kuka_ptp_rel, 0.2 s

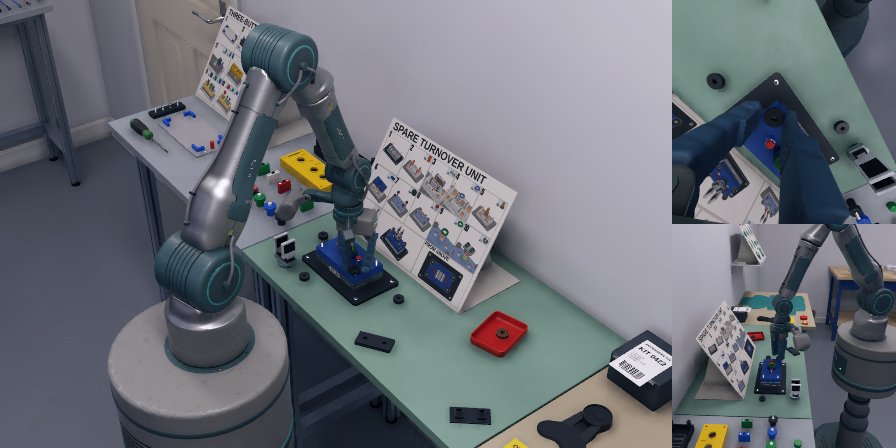R joints -3 31 126 0 23 -22, 459 22 936, 0 0 -100, -42 91 0, 29. Torso joints 260. Base. Camera -745 -1081 2218, 59 56 -58, 68 -74 -2

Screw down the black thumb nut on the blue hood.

PTP_REL {A1 0.61, A2 -0.37, A3 0.94, A4 0.44, A5 -0.57, A6 -26.52}
